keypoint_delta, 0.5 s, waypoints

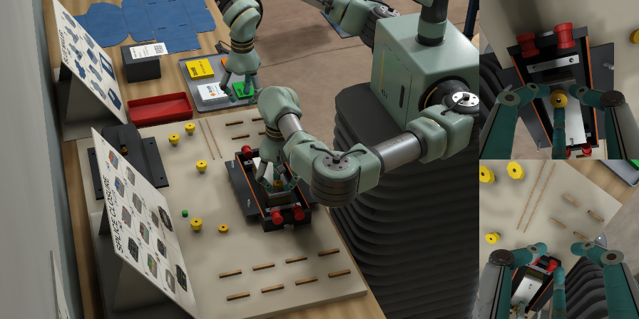R -16 1121 1678, 0 100 0, 97 0 26, 40, tips 0 -28 146, 24 14 147, -24 14 146. L 65 1194 1396, 0 100 -1, -85 0 -52, 32, tips 0 24 146, 21 -12 146, -21 -12 147. Base. Camera 1291, -2 62 78, 100 2 0

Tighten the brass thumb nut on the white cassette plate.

R500500501495500498504500501t500500501i500500500m500500500 L500500500550499489448499512t500492500i494503500m507503500 B500500500
